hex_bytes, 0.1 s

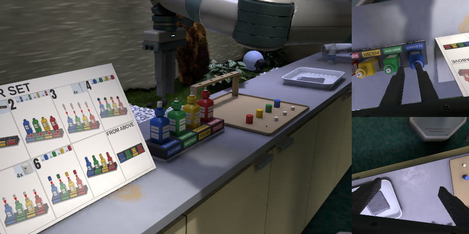R 665 149 1607, 0 100 0, -86 0 -52, 128. L -27 273 1026, 0 100 0, -61 0 -80, 27. Base. Camera 458, 0 32 95, 100 -1 0

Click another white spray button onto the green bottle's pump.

80080080080080080000085C6E381F8067FA7FDC4F800800800
